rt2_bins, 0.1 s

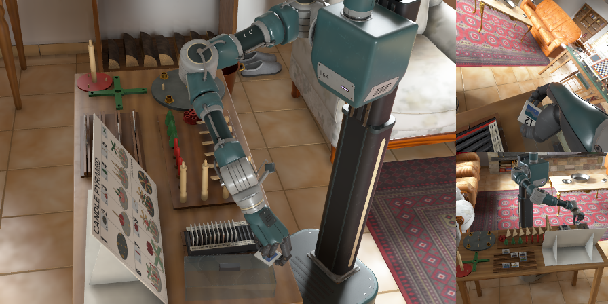R 437 195 64, 1 0 -100, -24 97 -1, 46, tips 15 15 124, 23 77 126, 6 76 125, -10 40 59, -21 40 53. Base. Camera 1134 878 1155, -48 -61 -63, -81 59 5

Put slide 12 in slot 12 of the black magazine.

0 128 128 129 128 128 128 172 128 128 128 128 128 128 128 128 128 127 129 128 128 129 127 128 128 128
